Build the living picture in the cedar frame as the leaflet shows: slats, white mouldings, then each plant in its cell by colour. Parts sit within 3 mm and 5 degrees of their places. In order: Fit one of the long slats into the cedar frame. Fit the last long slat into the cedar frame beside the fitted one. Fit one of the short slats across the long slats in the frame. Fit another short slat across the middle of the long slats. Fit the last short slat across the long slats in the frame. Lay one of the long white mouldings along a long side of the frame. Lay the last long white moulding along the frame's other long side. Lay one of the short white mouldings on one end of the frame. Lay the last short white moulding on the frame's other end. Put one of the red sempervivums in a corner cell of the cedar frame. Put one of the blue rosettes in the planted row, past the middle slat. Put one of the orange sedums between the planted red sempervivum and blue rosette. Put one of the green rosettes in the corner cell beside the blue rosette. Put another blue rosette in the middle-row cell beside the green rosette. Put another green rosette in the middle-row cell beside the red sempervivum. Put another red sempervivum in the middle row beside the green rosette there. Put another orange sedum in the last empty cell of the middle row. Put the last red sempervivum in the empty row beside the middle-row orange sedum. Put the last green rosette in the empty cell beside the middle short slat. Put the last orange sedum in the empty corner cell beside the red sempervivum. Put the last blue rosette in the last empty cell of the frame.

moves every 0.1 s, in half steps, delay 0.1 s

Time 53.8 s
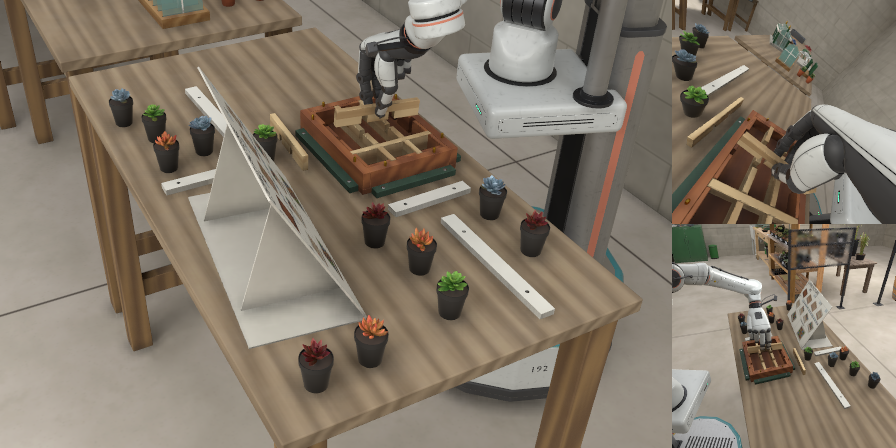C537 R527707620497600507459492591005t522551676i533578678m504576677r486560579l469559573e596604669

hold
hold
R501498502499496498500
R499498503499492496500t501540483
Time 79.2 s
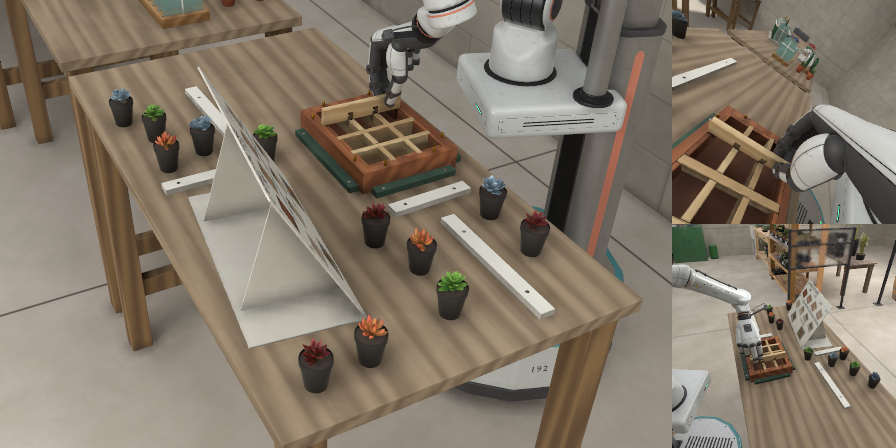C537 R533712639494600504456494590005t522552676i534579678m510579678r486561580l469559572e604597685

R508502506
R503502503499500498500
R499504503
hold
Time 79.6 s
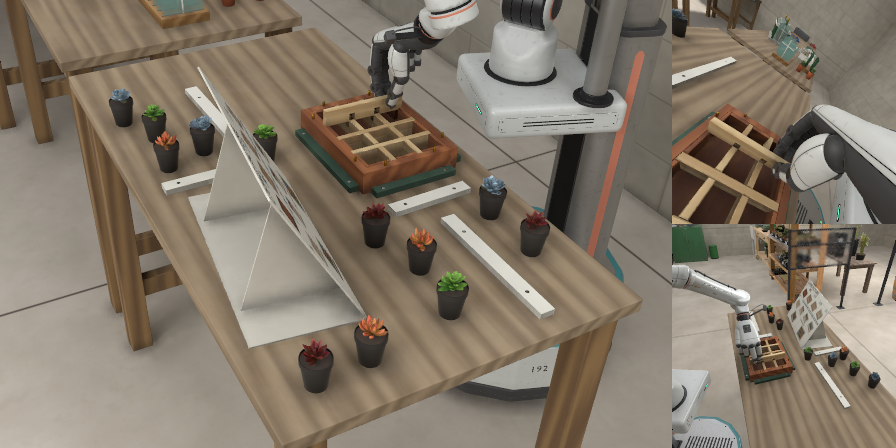C537 R534712639494600504456494589005t522552676i534579678m510579678r486561580l469559572e604597685

hold
R501498502
hold
R501500502
R500506500
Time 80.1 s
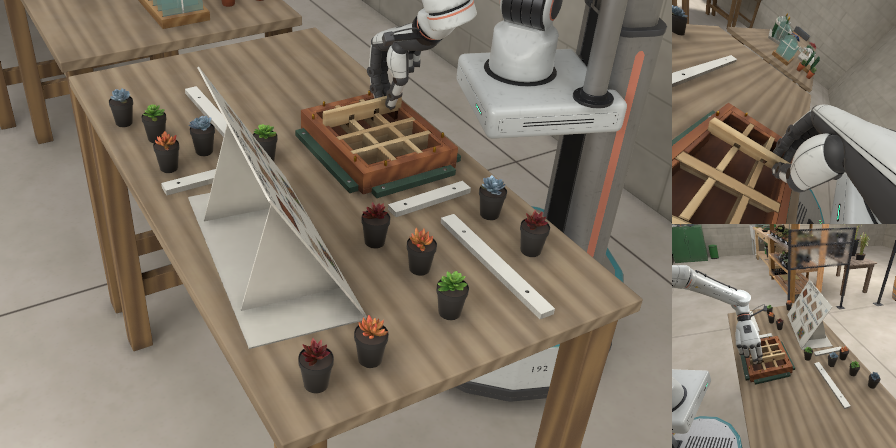C537 R534713639495600504456495590005t522552676i534579678m510579678r486561580l469559572e604597684

R500516500
R501524502
R501526502501500502500i496482492m498481489
R501522502
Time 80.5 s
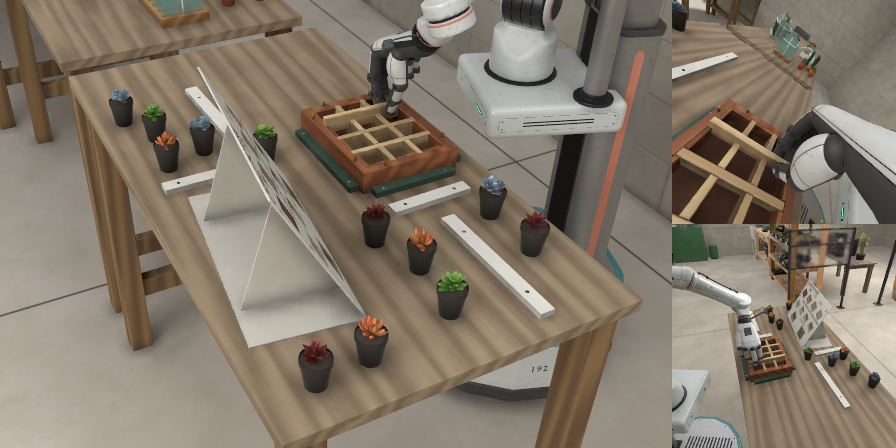C537 R534717639495600504456494590005t522552676i534579678m510579678r486561580l469559572e603598683

R501516502
R499508503
hold
R501500502
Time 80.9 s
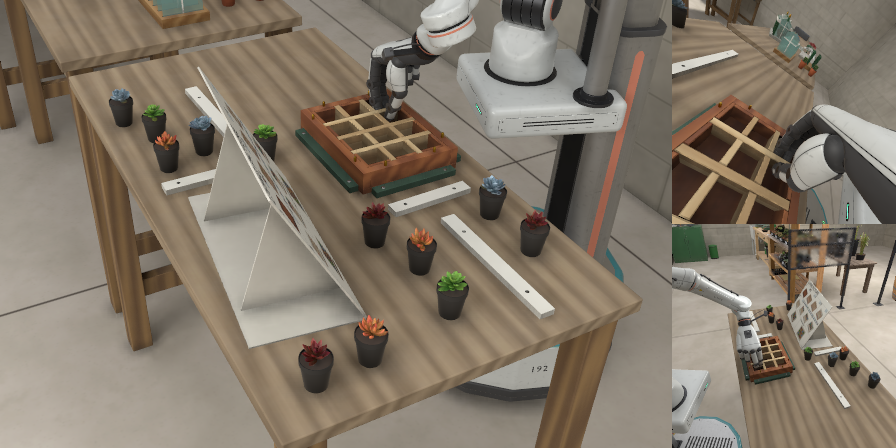C537 R533720639494600504456494590005t522552676i534579677m512579677r486561580l469559572e602599681

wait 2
R501502504497498499500
R500504506
R500506506498500501500
R502508506498500501500
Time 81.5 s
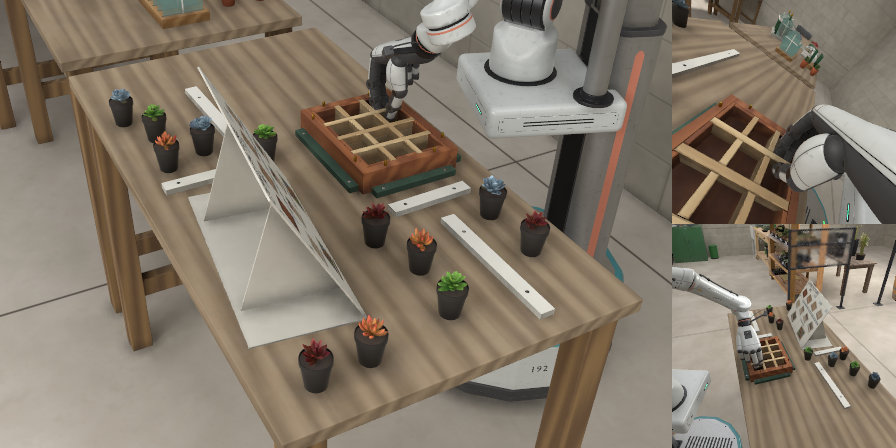C537 R533720639495600503455495589005t522552676i534579677m512579677r486561580l469559572e602598682

hold
hold
R500510506
R500512506498500501500
R501514508
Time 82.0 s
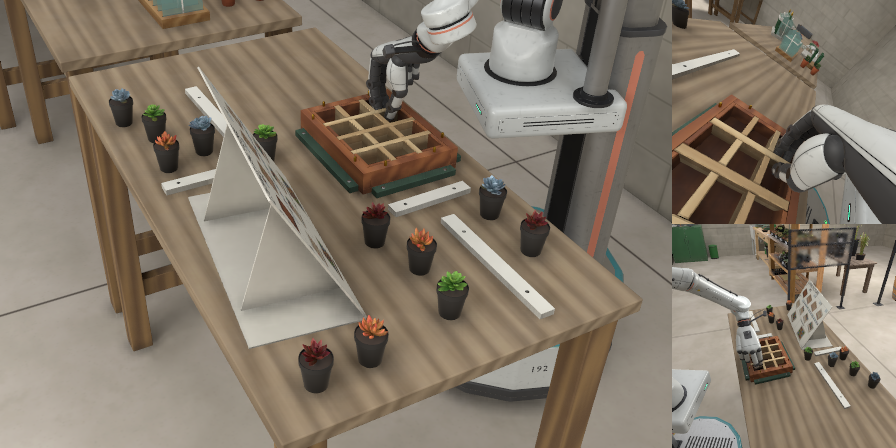C537 R533720640494600502455496589005t522552676i534578677m512579677r486561580l469559572e603598682

hold
R501516508t504540482m496483491
hold
hold
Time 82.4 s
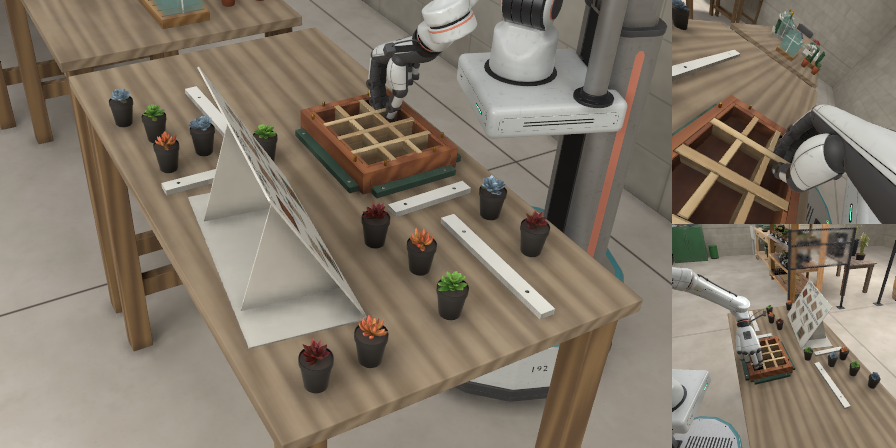C537 R533720640493600500455497589005t522552676i534578677m511579677r486561580l469559572e603598683

R501510508
R503502508
R503490508
R500478506
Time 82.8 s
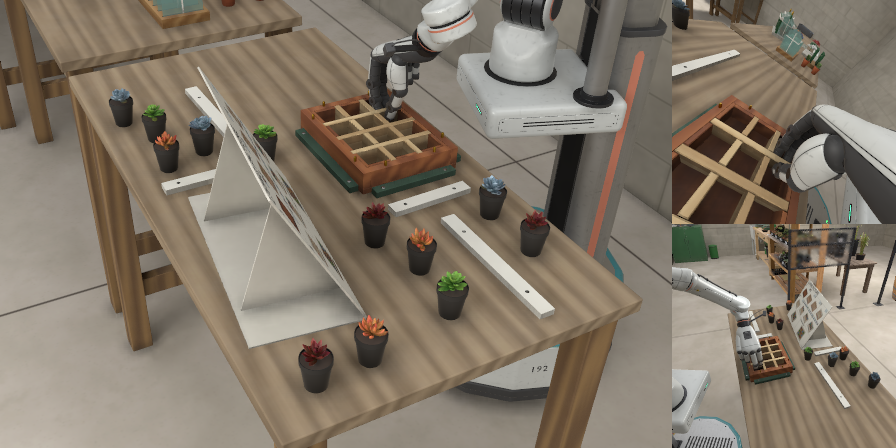C537 R533720640494600501455497589005t522552676i534578677m510579677r486561580l469559572e603598683

R500466506500500500500
R500464506
R499470504504502499500
R498476501505502496500
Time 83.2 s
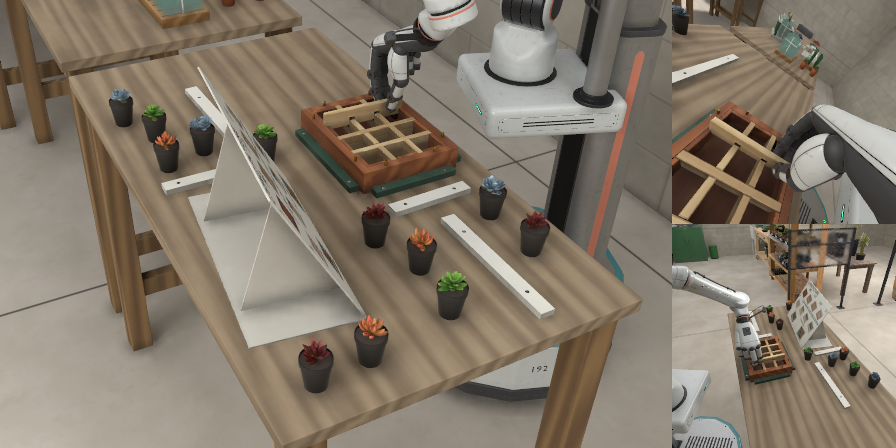C537 R534714640494600501455497589005t522552676i534578677m510579677r486561580l469559572e605597686

R498480501506502498500
R499482504
hold
R499496503
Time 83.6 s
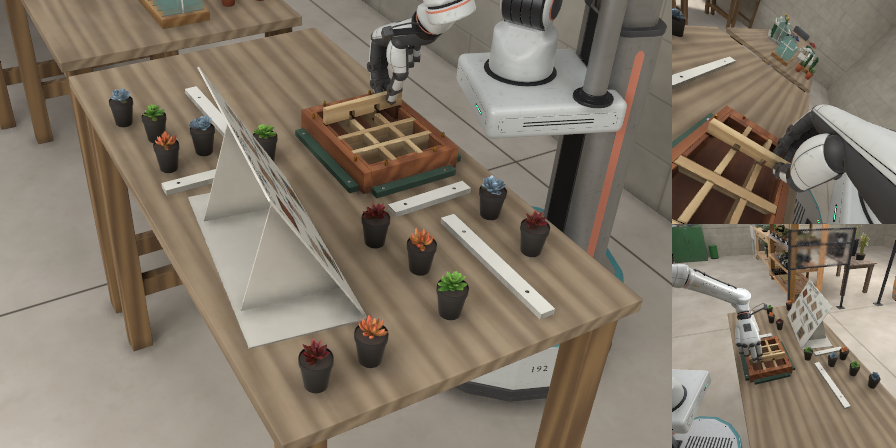C537 R533710640495600504456495590005t521552676i534579677m510579677r486561580l469559572e605597686

hold
hold
R503494501
R504490499498502501500
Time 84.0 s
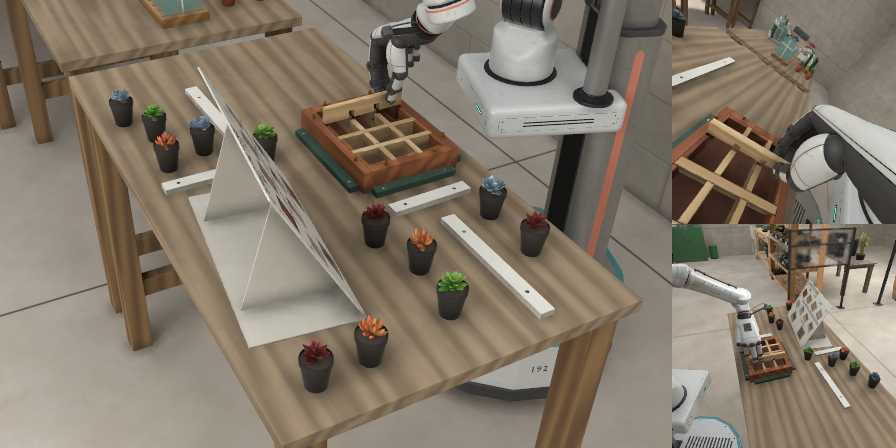C537 R533710640496600504456494590005t521552676i534579677m510579677r486561580l469559572e605597686

R504496499
R504506501
R503510501
R501508502
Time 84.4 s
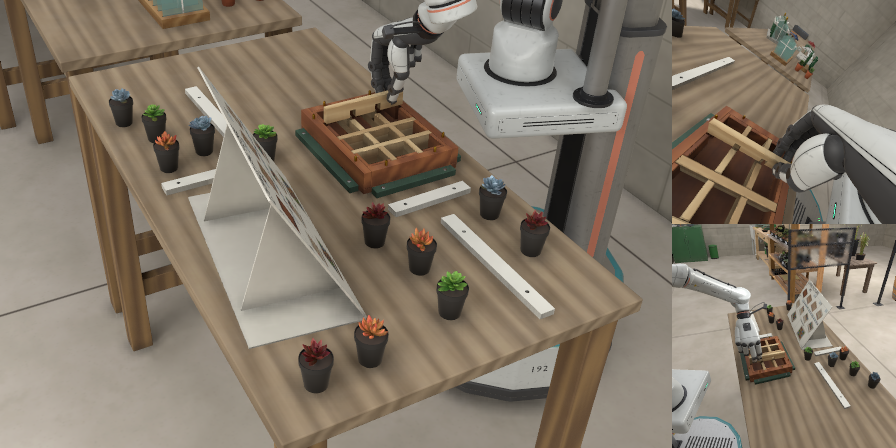C537 R534710639495600503457495590005t521552676i534579677m510579677r486561580l469559572e605597686

R501508502
R499506503
R496502501
R494502500
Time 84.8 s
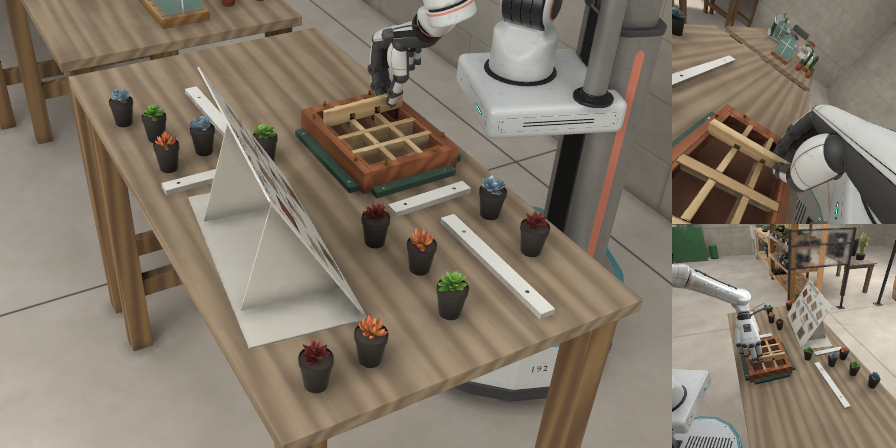C537 R534712639495600503457495590005t521552676i534579677m510579677r486561580l469559572e604597685

R498502501498500501500m498481490
R501504502
R503502503
hold
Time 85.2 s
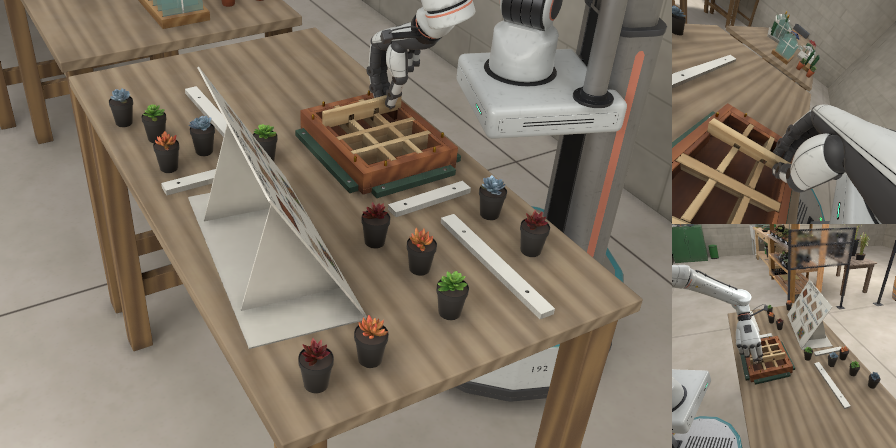C537 R533713639495600503457496590005t521552676i534579677m510579677r486561580l469559572e604597685

hold
hold
R501508502
R501518504
R499526504498500501500
